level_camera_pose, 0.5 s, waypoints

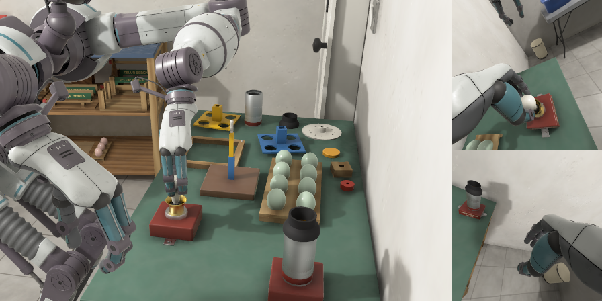R -183 426 553, 0 100 0, 86 0 -50, 56, tips 21 20 153, 30 96 155, 6 96 155. L -108 540 926, 1 100 0, -11 0 99, 36, tips 22 -27 153, 30 -85 155, 6 -82 154. Camera 660, 0 45 89, 100 -1 0
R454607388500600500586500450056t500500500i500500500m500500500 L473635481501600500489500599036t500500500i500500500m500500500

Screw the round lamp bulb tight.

R454606388500600500586500450056t500499500 L473635481500600500558500581023t501477495i499518495m500506497
